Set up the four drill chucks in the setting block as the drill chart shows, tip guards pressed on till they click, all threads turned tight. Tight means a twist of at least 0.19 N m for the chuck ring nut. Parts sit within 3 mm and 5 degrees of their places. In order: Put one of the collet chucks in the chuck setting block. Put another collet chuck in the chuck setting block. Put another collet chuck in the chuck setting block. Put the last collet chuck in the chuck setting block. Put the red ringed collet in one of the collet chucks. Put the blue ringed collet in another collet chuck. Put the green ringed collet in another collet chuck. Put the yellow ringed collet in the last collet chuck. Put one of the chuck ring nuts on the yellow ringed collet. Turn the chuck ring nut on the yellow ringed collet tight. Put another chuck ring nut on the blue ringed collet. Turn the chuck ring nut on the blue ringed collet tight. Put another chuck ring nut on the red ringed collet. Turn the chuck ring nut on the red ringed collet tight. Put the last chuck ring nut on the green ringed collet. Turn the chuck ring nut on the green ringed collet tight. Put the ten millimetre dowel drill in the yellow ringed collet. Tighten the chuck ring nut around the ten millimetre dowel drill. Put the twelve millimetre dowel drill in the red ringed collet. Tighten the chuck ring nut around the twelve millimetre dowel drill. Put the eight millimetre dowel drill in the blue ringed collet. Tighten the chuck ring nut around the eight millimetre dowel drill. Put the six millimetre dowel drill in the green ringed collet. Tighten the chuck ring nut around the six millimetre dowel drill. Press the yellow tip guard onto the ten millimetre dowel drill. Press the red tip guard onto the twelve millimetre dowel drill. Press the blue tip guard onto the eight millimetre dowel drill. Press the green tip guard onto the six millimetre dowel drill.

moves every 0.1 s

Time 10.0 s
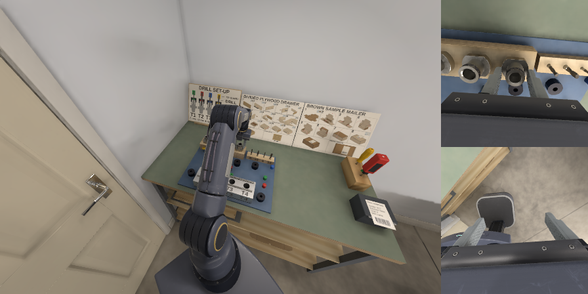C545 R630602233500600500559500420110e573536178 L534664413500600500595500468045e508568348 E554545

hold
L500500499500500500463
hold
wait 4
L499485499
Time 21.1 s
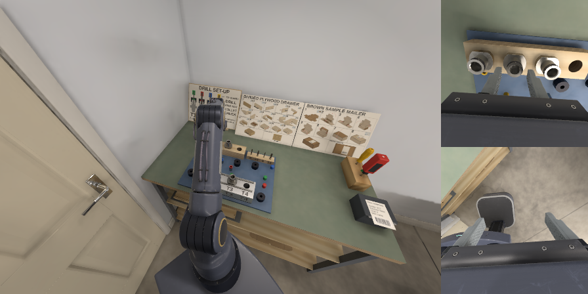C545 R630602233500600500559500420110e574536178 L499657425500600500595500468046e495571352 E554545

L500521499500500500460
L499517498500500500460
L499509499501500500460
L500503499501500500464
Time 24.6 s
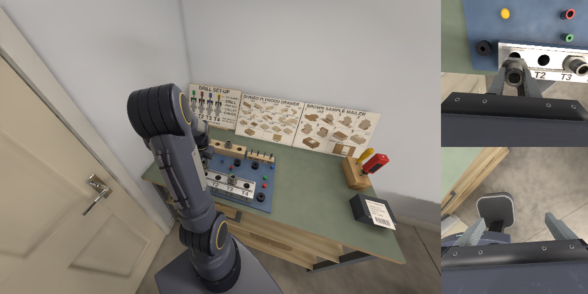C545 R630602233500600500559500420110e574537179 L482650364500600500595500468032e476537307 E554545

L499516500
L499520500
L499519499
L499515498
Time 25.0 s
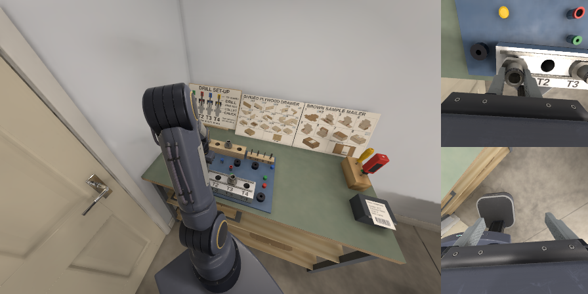C545 R630602233500600500559500420110e574537178 L482658364500600500595500468032e479539313 E554545

L499508498
L500503498
L500499500
hold
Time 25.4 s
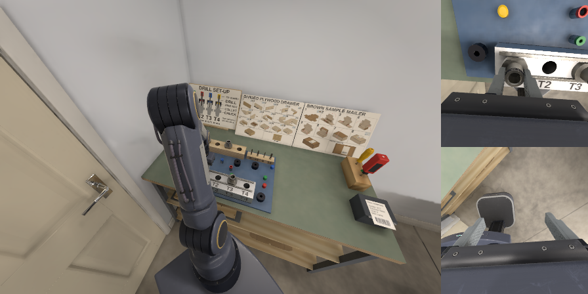C545 R630602233500600500559500420110e574537178 L482660364500600500595500468032e480540316 E554545

L499498499
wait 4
L500500499
L500501499
L499502498
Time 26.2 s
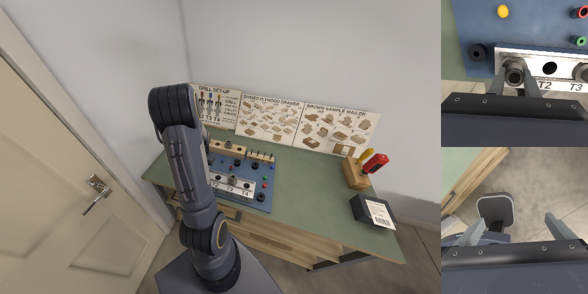C545 R630602233500600500559500420110e574537178 L482661365500600500595500468032e480540316 E554545

L499502498
L499502499
L500502499
L500501499
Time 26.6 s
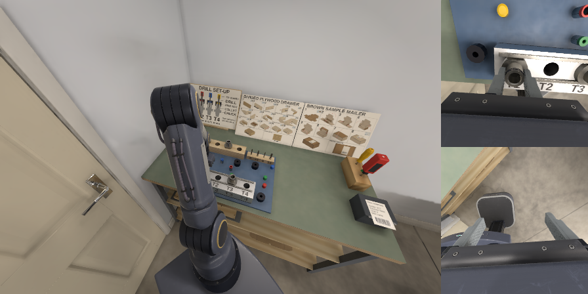C545 R630602233500600500559500420110e574537178 L482662364500600500595500468032e481541318 E554545

hold
hold
L499500499500500500514
hold
hold
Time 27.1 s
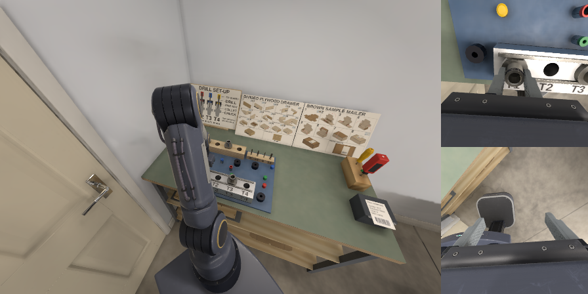C545 R630602233500600500559500420110e574537179 L482663365500600500595500468033e481541318 E554545

hold
hold
hold
L500496499
L500484499
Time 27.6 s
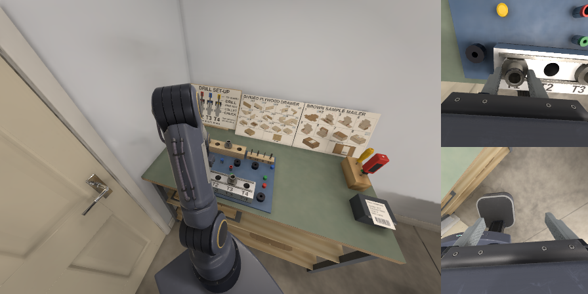C545 R630602233500600500559500420110e574537179 L482663364500600500595500468046e481541318 E554545

L499470501
L499461511
L499460525
L499475541
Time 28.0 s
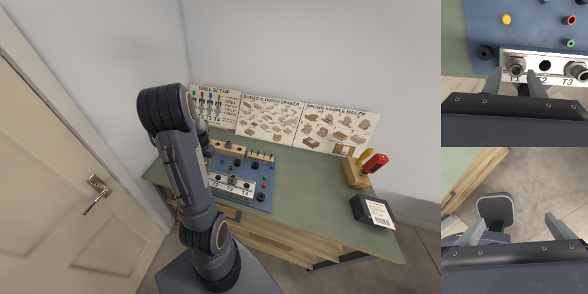C545 R630602233500600500559500420110e574537179 L482649370500600500595500468046e478538311 E554545

L499493552
L499503557
L499504557
L499504557
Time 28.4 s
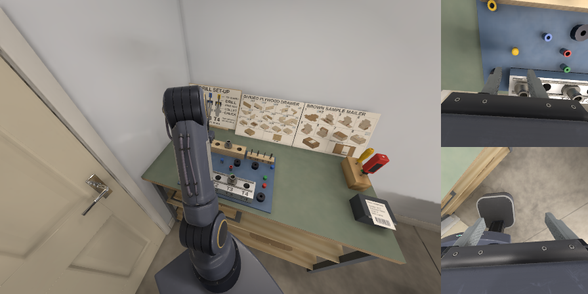C545 R630602233500600500559500420110e574537178 L481647389500600499595500468046e484546327 E554545

L499504556
L498504556
L498504557
L499505553
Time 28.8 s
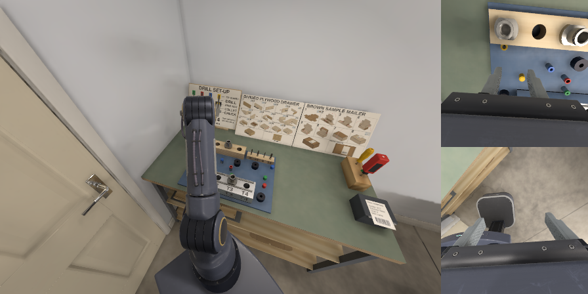C545 R630602233500600500559500420110e574536178 L481649413500600499595500468046e488561344 E554545

L499506548
L499510531
L499514515
L500510504
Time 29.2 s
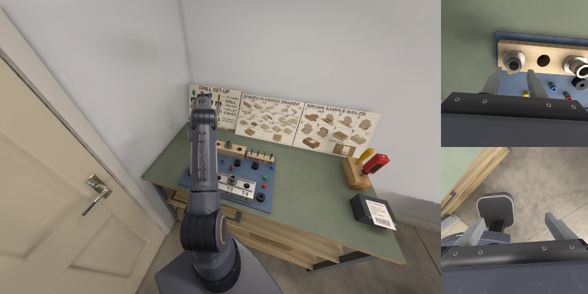C545 R630602233500600500559500420110e574536178 L481654430500600499595500468046e489576354 E554545

L500505500
hold
hold
hold
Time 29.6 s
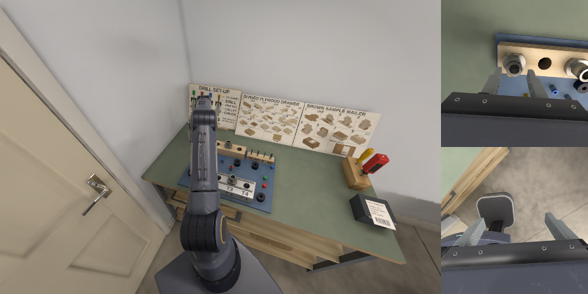C545 R630602233500600500559500420110e574536178 L481656430500600500595500468046e489577355 E554545

L499505498
L499512499
L499517499
L500518499500500500460
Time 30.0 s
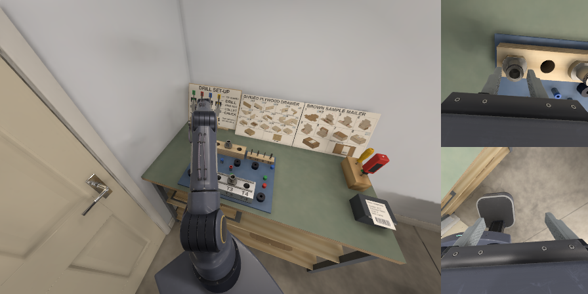C545 R630602233500600500559500420110e574536178 L481661430500600500595500468046e489579356 E554545

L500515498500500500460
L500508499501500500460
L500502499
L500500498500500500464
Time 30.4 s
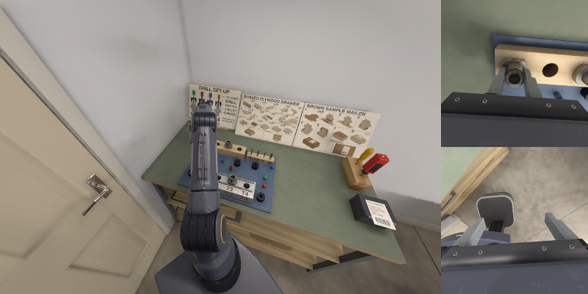C545 R630602233500600500559500420110e574536178 L481665431500600500595500468032e489580357 E554545

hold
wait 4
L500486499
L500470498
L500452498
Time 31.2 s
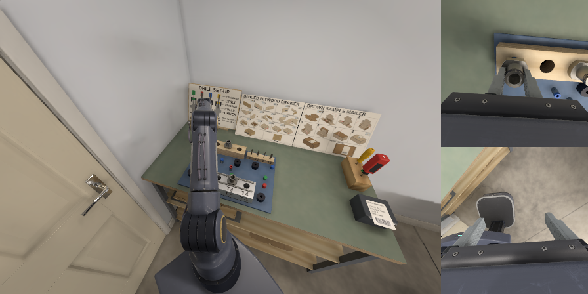C545 R630602233500600500560500420110e574536178 L481658430500600499595500468032e489578355 E554545

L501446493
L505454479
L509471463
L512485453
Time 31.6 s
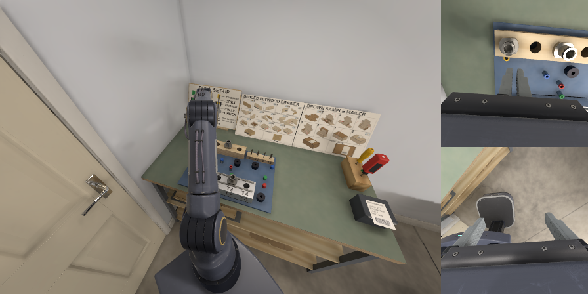C545 R630602233500600500559500420110e574536178 L484642420500600500595500468000e489564347 E554545

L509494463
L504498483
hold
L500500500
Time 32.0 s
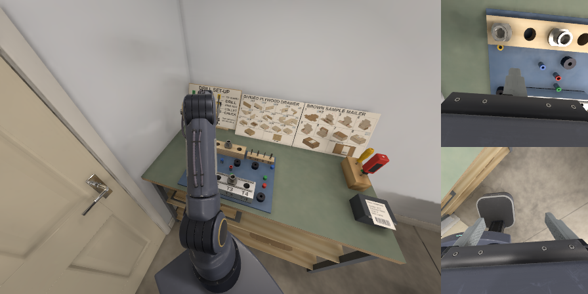C545 R630602233500600500559500420110e574537178 L486641414499600500595500468000e489556340 E554545

hold
hold
L497500509500499500540
L494503521500499500540
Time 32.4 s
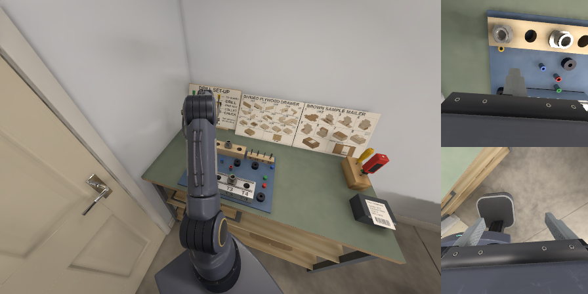C545 R630602233500600500559500420110e574537179 L485641417499600500595500469000e489557341 E554545

L491509532500498500540
L489514535501497499540
L491522528501498499534
L494527517
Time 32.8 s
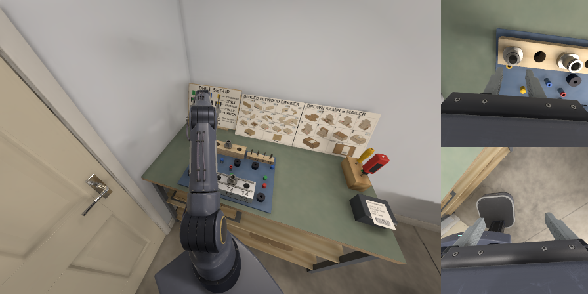C545 R630602233500600500559500420110e574536178 L481649429500600500596500471046e489571352 E554545

L498524507
L499516501
L500508499
L500504498500499500500
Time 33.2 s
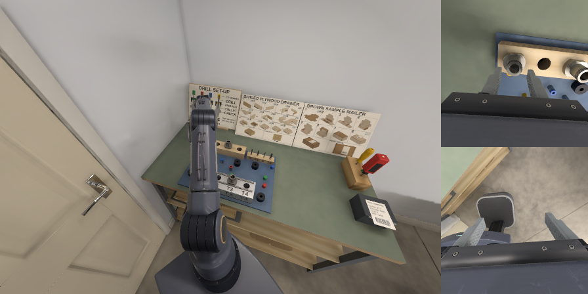C545 R630602233500600500559500420110e574536178 L481655430500600500596500471046e488576355 E554545

hold
hold
hold
L500505499
L500512499
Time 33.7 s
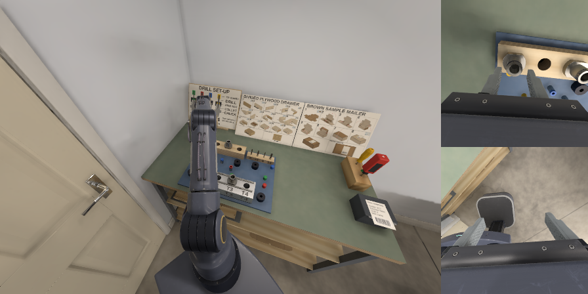C545 R630602233500600500559500420110e574536178 L481656430500600500596500472046e488577355 E554545

L499517499
L499518499500500500460
L500515499500500500460
L500508499501500500460
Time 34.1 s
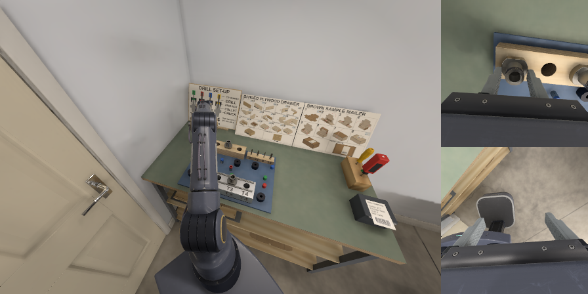C545 R630602233500600500559500420110e574536178 L481664430500600500596500472046e489580356 E554545

hold
hold
L500499499500500500468
hold
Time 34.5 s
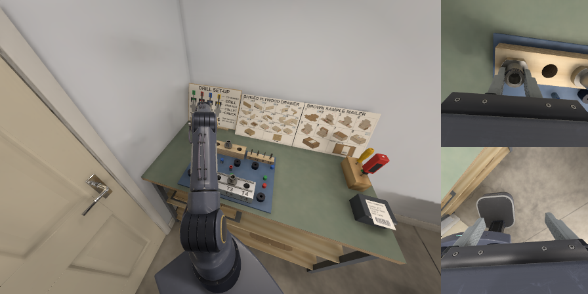C545 R630602233500600500559500420110e574536178 L481665430500600500596500472032e489580356 E554545

hold
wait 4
L500485499
L500470499
L500452498
